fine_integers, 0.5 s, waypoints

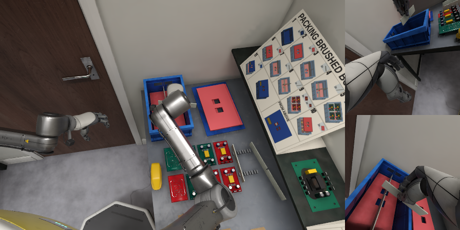R 674 -172 972, 10 3 -99, 96 26 11, 0, tips 17 43 134, 25 58 135, 7 56 135, -11 46 60. L 478 123 900, -3 -5 -100, -88 47 0, 81, tips 11 -3 134, 25 -99 135, 7 -100 135, -12 -100 131. Base. Camera 187 -297 1766, 47 12 -88, 25 -97 0
67448,-17194,97189,18683,24405,1267,0,1727,4274,13393,2496,5789,13490,737,5604,13491,-1079,4635,6012,47815,12274,89978,15908,-26476,487,8053,1078,-276,13367,2478,-9927,13522,675,-9972,13500,-1172,-9957,13137,0,0,0

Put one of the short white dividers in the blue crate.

69239,-11911,96242,16141,26209,1458,0,1427,5774,12793,2370,5160,13248,571,4769,13147,-1076,4604,6016,47797,12201,89988,15958,-26481,453,8098,1043,-187,13363,2474,-9910,13517,672,-9991,13501,-1168,-9976,13136,12,38,7
